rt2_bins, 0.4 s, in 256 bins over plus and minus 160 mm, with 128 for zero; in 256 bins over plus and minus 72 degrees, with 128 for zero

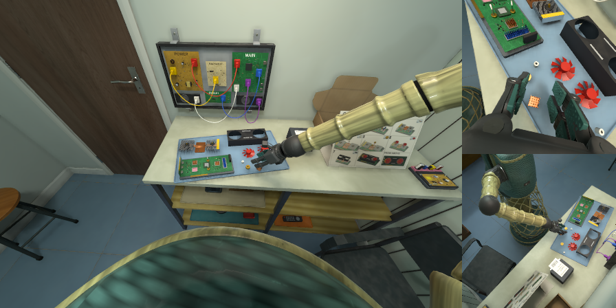R 657 22 75, 23 55 -80, 92 -38 0, 46. Camera 126 21 680, 65 18 -74, 27 -96 0

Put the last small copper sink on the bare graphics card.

0 128 126 107 128 128 127 190
